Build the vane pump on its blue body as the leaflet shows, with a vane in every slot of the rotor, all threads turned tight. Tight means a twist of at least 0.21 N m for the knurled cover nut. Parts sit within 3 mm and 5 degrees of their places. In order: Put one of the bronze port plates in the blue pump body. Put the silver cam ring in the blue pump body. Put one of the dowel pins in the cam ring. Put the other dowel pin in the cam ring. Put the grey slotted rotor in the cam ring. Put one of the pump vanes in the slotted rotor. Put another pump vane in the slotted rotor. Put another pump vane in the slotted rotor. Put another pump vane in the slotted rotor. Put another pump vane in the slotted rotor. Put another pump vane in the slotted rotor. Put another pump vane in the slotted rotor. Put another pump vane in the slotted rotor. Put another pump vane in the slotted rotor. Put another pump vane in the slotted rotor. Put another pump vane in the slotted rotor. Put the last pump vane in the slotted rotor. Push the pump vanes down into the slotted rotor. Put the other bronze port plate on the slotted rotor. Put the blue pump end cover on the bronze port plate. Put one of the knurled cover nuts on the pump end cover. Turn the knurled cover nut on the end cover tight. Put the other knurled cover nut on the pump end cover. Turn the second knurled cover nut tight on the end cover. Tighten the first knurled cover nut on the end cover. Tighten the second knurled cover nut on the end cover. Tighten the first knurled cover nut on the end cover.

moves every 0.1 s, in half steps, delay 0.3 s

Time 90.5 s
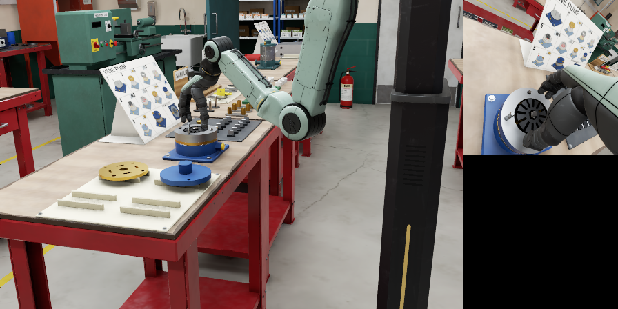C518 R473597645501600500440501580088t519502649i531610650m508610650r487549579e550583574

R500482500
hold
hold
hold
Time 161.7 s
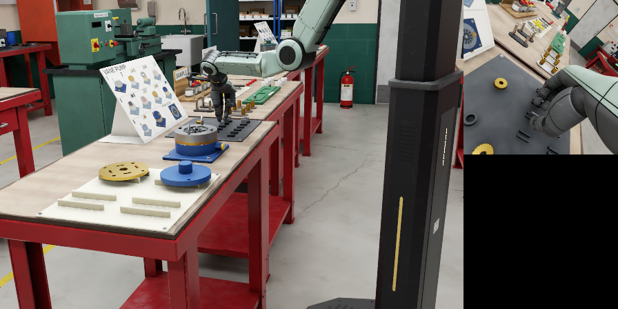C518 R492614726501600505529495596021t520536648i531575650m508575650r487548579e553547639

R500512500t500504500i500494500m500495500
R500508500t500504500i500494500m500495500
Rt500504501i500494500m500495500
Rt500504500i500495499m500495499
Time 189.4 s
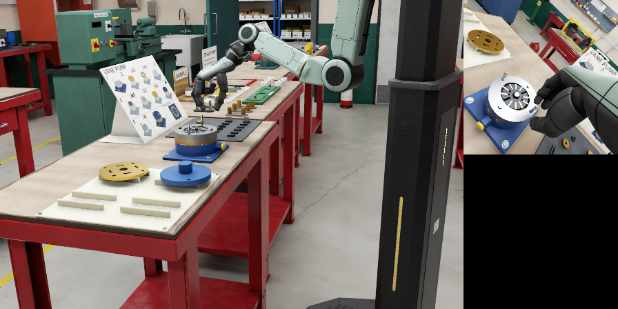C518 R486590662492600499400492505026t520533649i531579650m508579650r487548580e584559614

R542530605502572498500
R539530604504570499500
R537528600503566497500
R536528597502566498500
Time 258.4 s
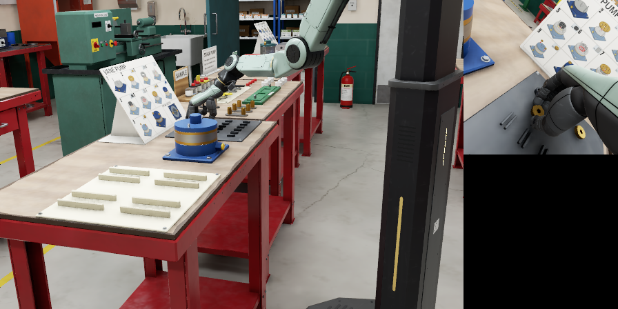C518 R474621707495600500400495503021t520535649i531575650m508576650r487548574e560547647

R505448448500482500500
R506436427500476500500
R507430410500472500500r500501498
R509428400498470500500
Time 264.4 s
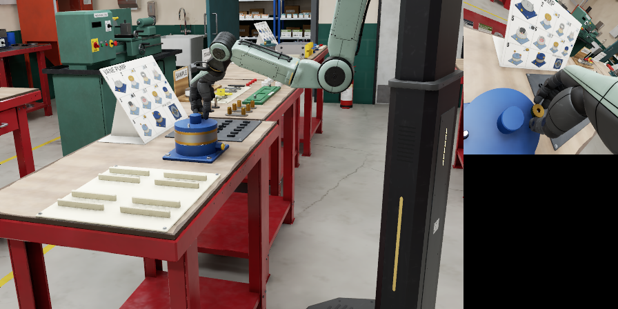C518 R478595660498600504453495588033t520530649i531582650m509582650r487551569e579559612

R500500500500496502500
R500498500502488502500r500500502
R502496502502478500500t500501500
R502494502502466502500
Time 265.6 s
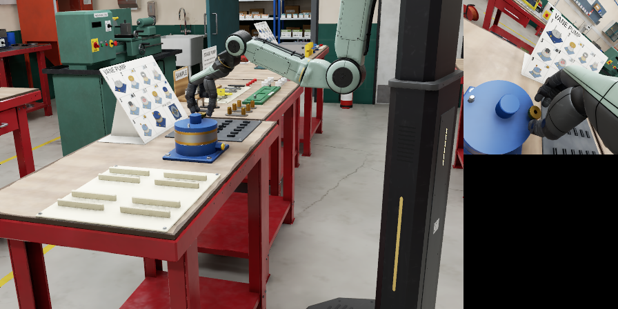C518 R478593660493600505419492558040t520527649i531586650m509585650r487548580e586559611

R500498502500484502500
hold
hold
hold
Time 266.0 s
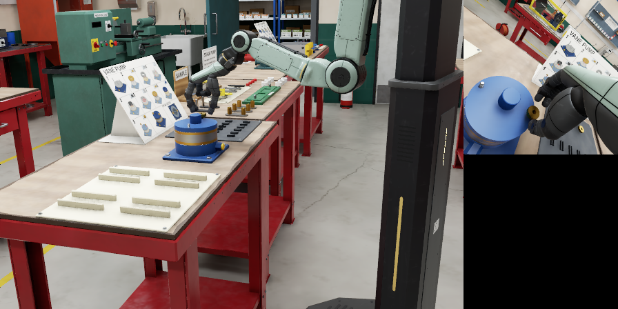C518 R479592661491599504406490533040t520527649i531586650m509585650r487548580e586559612

R498508502
R495516505498502498500
R482512502
R472504496500500500500
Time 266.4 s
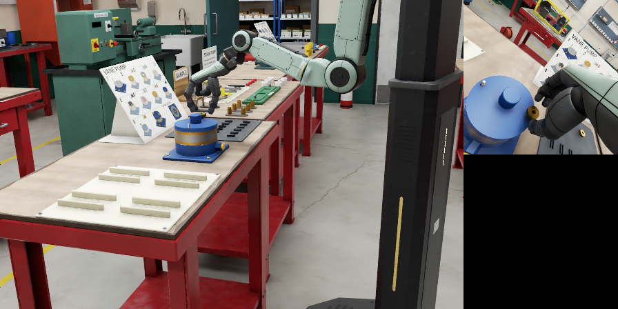C518 R479592661490599504405489529040t520527649i531586650m509585650r487548580e586559612

R475500487
R478502484
R477502487t503508499
R472502496t504511499
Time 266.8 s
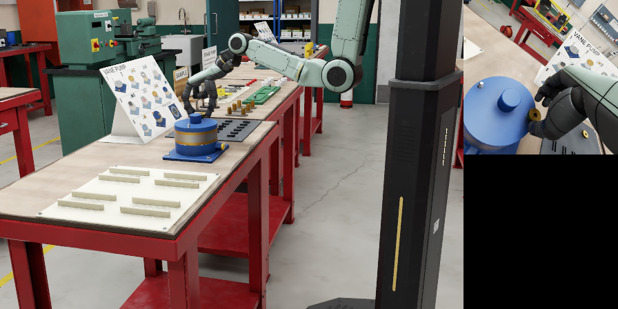C518 R475594661491600503405490529044t518523649i531586650m509585650r487548580e583559613

R471500507t503514498
R475500516t500517498
R485500526t496516497
R495500532t492513498
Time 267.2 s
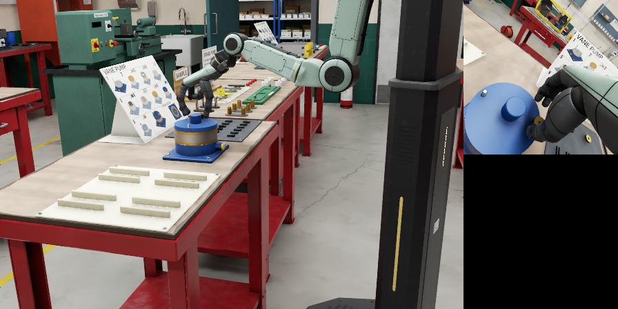C518 R471594658491600503405491529050t521517650i531586650m509585650r487548580e581559614

R506498529t489506499
R517500523t489499500
R523502513t492494501
R525502503t495490502
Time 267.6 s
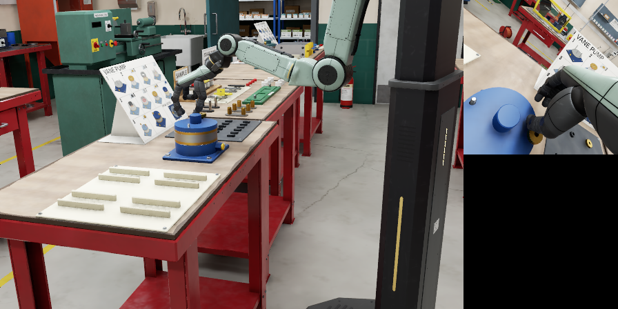C518 R467595662490599503405490530031t527536647i531586650m509585650r487548580e577558616

R525502492t498488502
R523504485t500485503
R518504478t504483503
R508506474t507484503
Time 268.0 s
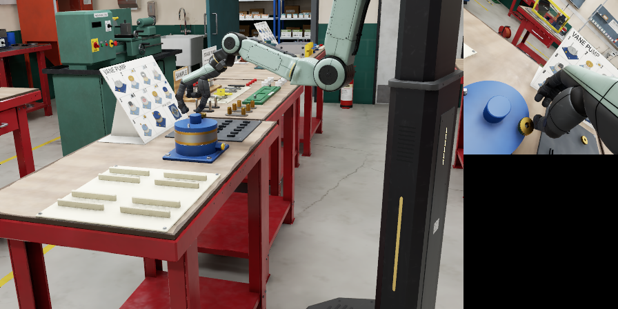C518 R471594665490599503405489529027t515540646i531586650m509585650r487548580e579559616

R498506472t511488502
R486504472t513495502
R476502483t510501501
R475500497t506505500
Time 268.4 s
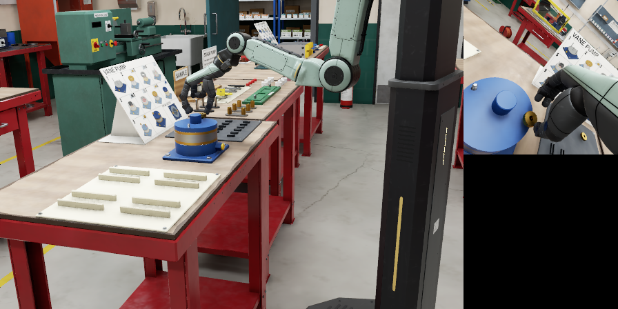C518 R474594663490599503405489529039t509528647i531586650m509585650r487548580e582559614

R479500509t502507499
R485500516t499509499
R488498521t496511499
R493500526t494512499
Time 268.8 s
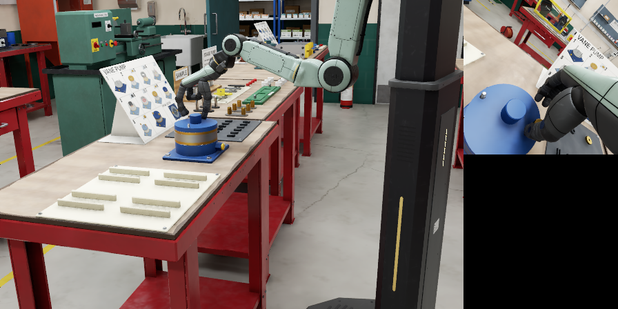C518 R470595658491600503405490529050t525516650i531586650m509585650r487548580e581559614

R505500530t492512499
R515502530t486510499
R522502524t481508499
R529500520t478502499
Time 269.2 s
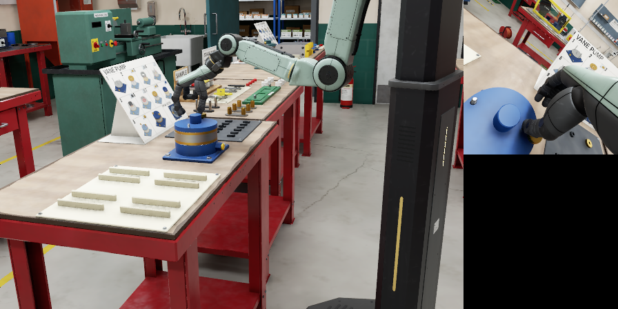C518 R468595661490600502405490530044t532522649i531586650m509585650r487548580e578558616

R532502507t478492501
R531506491t484485502
R521504477t491481503
R508504472t498482502
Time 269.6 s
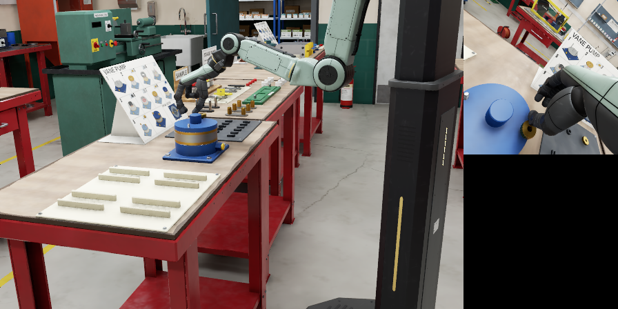C518 R470594665490599503405489530023t525544645i531586650m509585650r487548580e579558616

R494504473t502487502
R485504477t506493502
R480502486t510499501
R478500495t513505501
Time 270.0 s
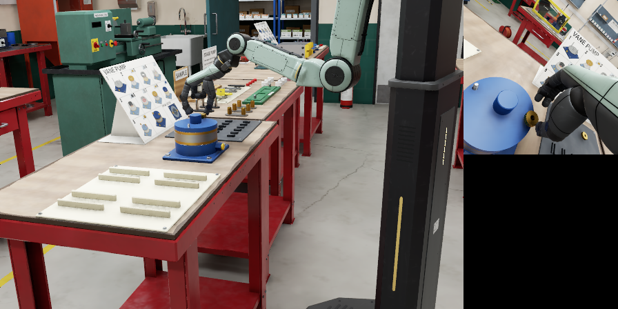C518 R474595662490599503405489530040t505527647i531586650m509585650r487548580e582559614

R476500501t515511501
R476502512t513517500
R480502523t509522499
R490500529t501525498
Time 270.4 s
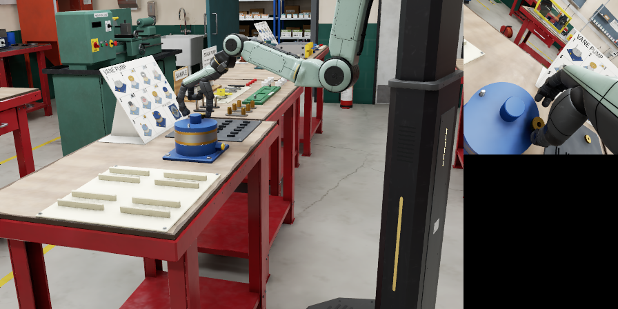C518 R471595659491600503405490529057t510510648i531586650m509585650r487548580e581559614

R503500530t496522498
R514500528t493514498
R523500522t490504500
R526504508t488497501
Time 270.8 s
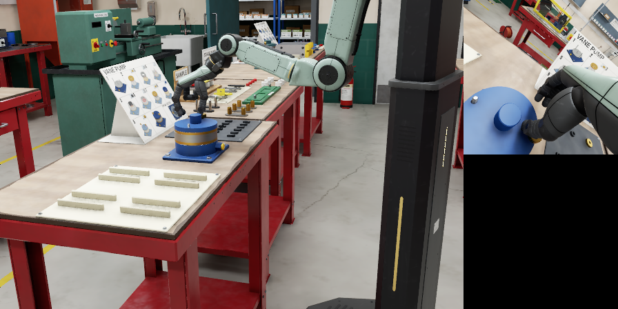C518 R468595660491600502405490530046t532520649i531586650m509585650r487548580e578558616

R518504500t487491502
Rt487485503
Rt491481503
Rt496481503
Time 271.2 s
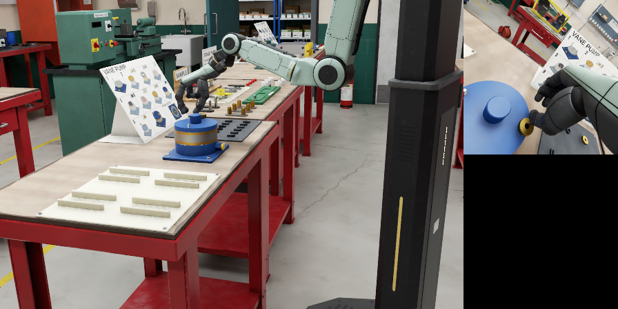C518 R470595665490599503405489530023t528543645i531586650m509585650r487548580e579558616

Rt501482502
Rt504486502
R503502495t506492501
R510502490t508496501
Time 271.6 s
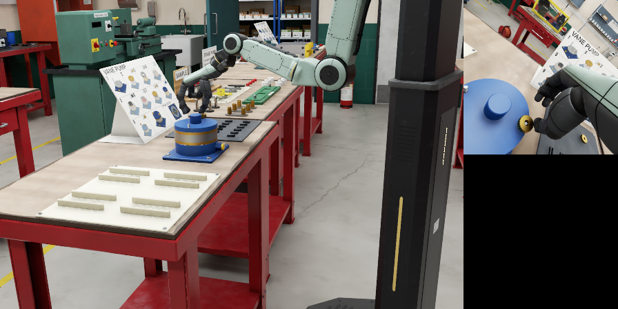C518 R471595665490599503405489530032t512535647i531586650m509585650r487548580e579559616

R515500486t507501501
R512500479t509503501
R505500474t508505500
R495500477t507507499
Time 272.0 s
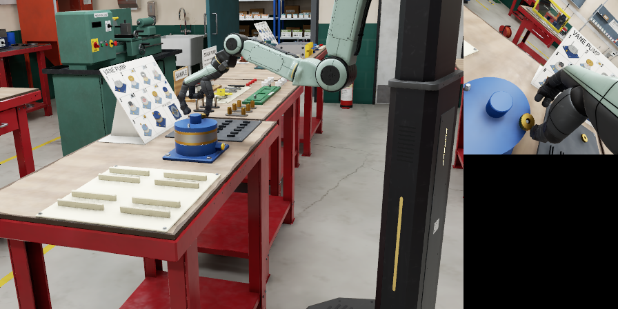C518 R473595665490599503405490529048t513519649i531586650m509585650r487548580e580559615

R485500481t505509499
R477500489t503510499
R475500497t501511499
R475500508t499512499
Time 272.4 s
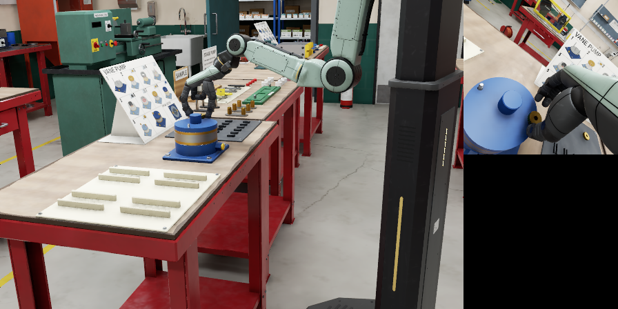C518 R474595660490599503405490529048t521519649i531586650m509585650r487548580e583559613

R479500517t496512499
R487498523t494511498
R496500528t491507499
R506500529t489503499
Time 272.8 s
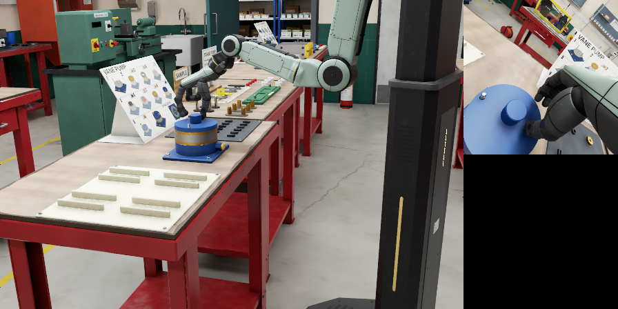C518 R470595658491600503405490529044t527523649i531586650m509585650r487548580e580559614

R517502523t489497500
R525502513t491493501
R528502504t494489501
R525504494t497486502
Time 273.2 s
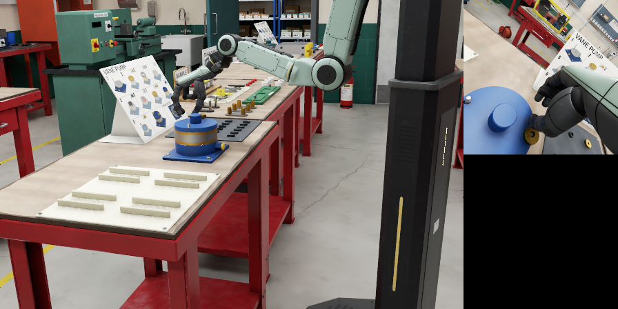C518 R467595663490599503405490530029t523538647i531586650m509585650r487548580e577558617

R523504485t500485502
R518504478t504485503
R508504474t508487503
R496506472t511492502
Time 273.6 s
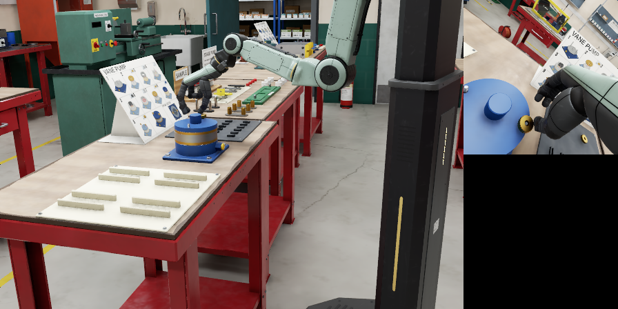C518 R472595665490599503405489529031t512536646i531586650m509585650r487548580e580559616

R485504477t511498501
R479502486t509504500
R477502497t507508500
R477502505t504510500
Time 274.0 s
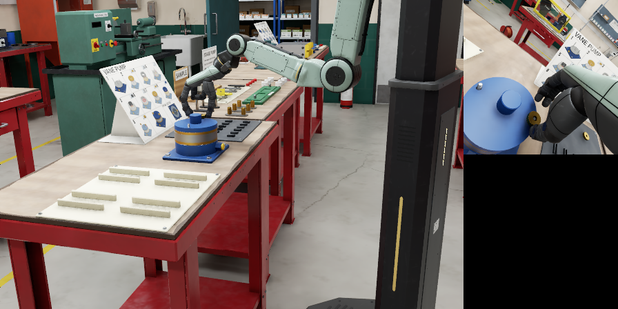C518 R474595661490599503405490529049t515517649i531586650m509585650r487548580e583559613

R478502513t501513499
R484502522t497515499
R494502528t494516498
R506500529t492512499
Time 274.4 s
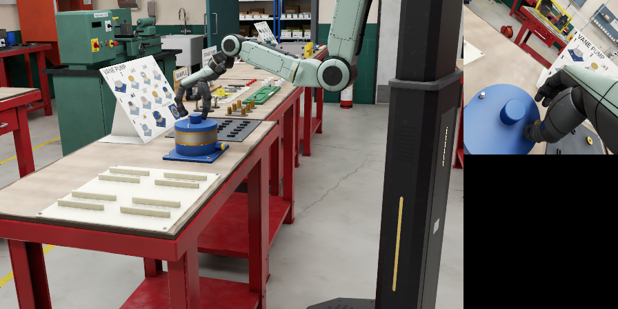C518 R470595659491600503405490529052t524515650i531586650m509585650r487548580e580559615

R516500527
R525500519t487499500
R528504508t485493500
R528506498t486488501
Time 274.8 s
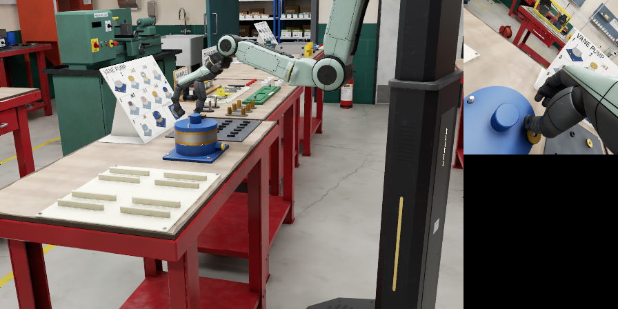C518 R467596661490600502405490530036t532530648i531586650m509585650r487548580e577558616

R528504490t486481503
R525502482t488475504
R521500477t492469505
R520492479t497464506
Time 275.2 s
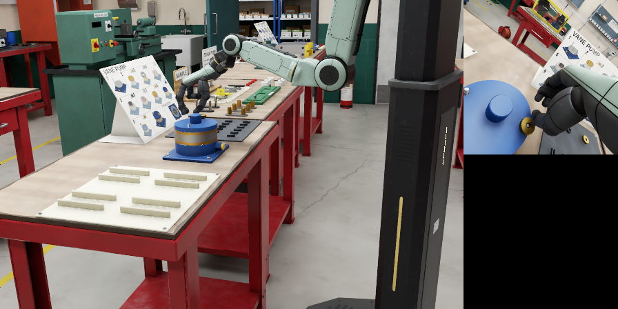C518 R471595664489599503405489530020t522547644i531586650m509585650r487548580e580559615

R518484482t499460506
R519488483t506461505
R517494492t508470502
R515494503t508505501
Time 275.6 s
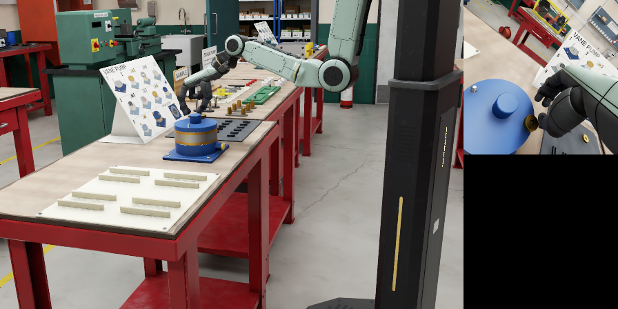C518 R472594663489599504405488529023t508543644i531586650m509585650r487548580e582559614

R520500508t506518500
R517502504t503519500
Rt502511499
hold
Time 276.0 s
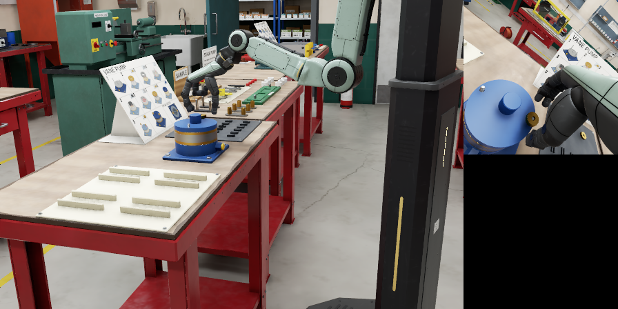C518 R476592660490599503405490529060t516507649i531586650m509585650r487548580e584559613

hold
hold
hold
hold
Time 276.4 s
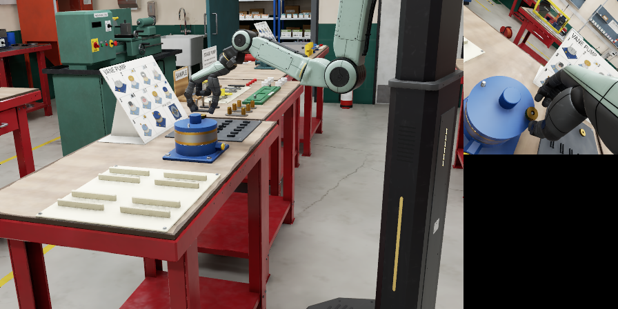C518 R479592661490599503405490529041t519526649i531586650m509585650r487548580e586559612

hold
R500502498500490498500t500501500i500498500m500499500
R500504498500480498500t500503499i500496499m500498499r500500499
R498506498499468496500t500499500i500498500m500499500r500501500
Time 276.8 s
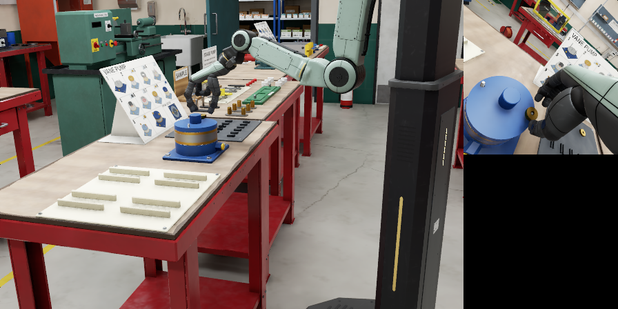C518 R478592661490599503405490529040t520527648i531586650m509585650r487548580e585559612

R497508497499456494500t500501500i500499500m500499500
R499510496499450494500t500507499i499497499m500497499r500500498
R500510498499448496500t500499500i500501500m499500500r500499500
R498510500500446498500t500499500r500500501
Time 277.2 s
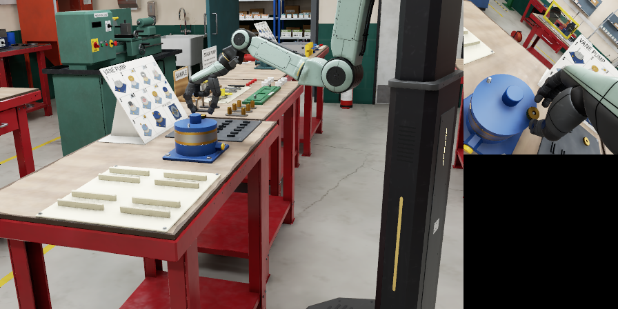C518 R478593660492600501401492515036t520528648i531583650m508584649r487548579e583559614

R498510502500448500500t500497501m500502501r500500501
R500508502500458500500
R500506500500470500500
R500502500500484500500
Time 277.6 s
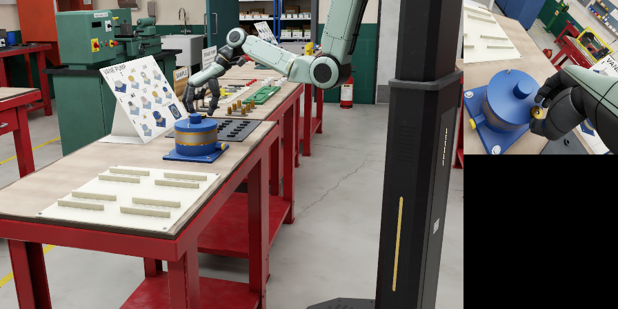C518 R478595660495600499403495475035t519529648i531584650m508584649r487548579e575557621

hold
hold
hold
hold
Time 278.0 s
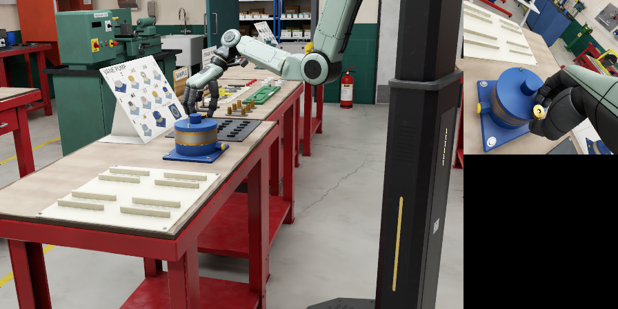C518 R478596660495600498412494453037t519528649i531584650m508584650r487548580e570556626

hold
R500502500
hold
R500502500
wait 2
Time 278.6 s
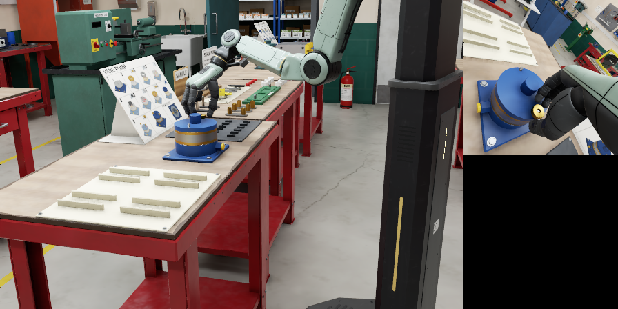C518 R478597660495600498412494453037t519528649i531584650m508584650r487548580e570556626

R500498500500500498500t500502500i500498500m500498500
R502498500500504498500t500505500i500495500m500495500
R502498498500516500500t500505500i500495500m500495500
R500498498500530500500t500504500i500495500m500495500
R500498498500538500500t500504500i500495500m500495500
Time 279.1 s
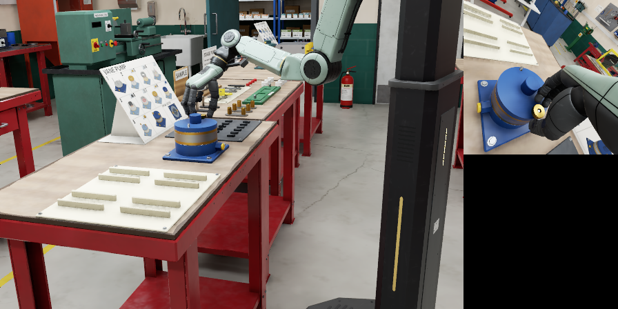C518 R478597660495600498412495453036t519529649i531584650m508584650r487548580e570556626

R502500498500540500500t500504500i500495500m500495500
R500500498500538500500t500499500i500494500m500499500
R500502500500538500500t501507498i499496499m500496498
R502502500500538502500t503523493i498490496m499488495r500500497
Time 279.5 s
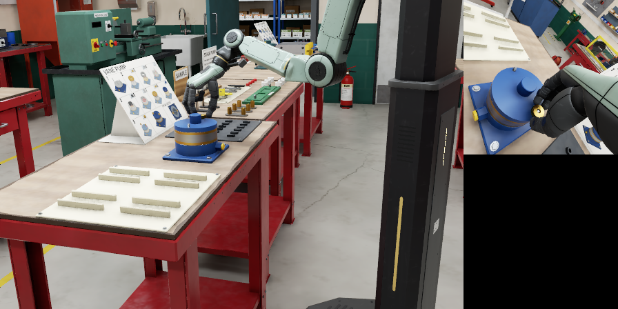C518 R478596660495600498404495471025t519534649i531578650m508578650r487548580e574557622

R502500500502538502500t505536486i497485494m499483492r500500496
R500500500502538500500t508541483i497482493m499480491
R498498502500540500500m499479490r500500497
R500498502500540502500t514539484r500500497
